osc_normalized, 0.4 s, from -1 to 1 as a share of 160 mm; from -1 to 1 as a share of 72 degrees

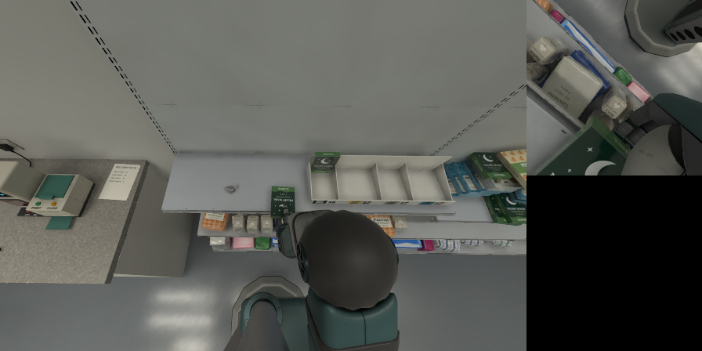R 22 481 122, -2 93 -37, -8 -37 -92, 36, tips 15 21 124, 21 72 125, 4 72 125. Base. Head 90 62. Camera -60 238 890, 0 47 -88, 100 0 0

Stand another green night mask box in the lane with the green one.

[-0.009, -0.005, -0.001, 0.000, 0.000, 0.000, 0.37, 0.000, 0.029, -0.004, 0.000, -0.029, 0.000, 0.000, -0.032, 0.000, 0.000, 0.000, 0.000, 0.000, 0.000]
